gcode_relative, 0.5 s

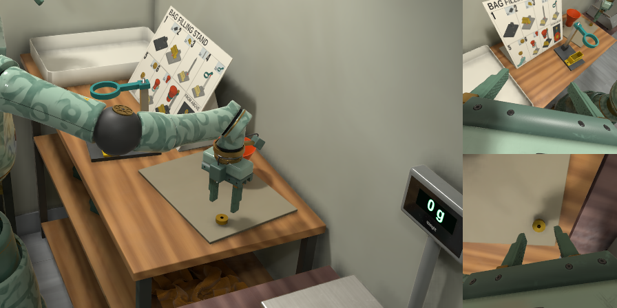R 586 -324 71, 0 0 -100, 53 -85 0, 52. L 309 448 308, 59 -50 -63, -67 -74 -4, 110. Camera 103 -1533 1003, 32 79 -52, 94 -33 8

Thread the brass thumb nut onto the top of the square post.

T1 G91 G1 X-1.3 Y1.5 Z-40.6 A-0.1 B-0.6 C0.8 S51.8
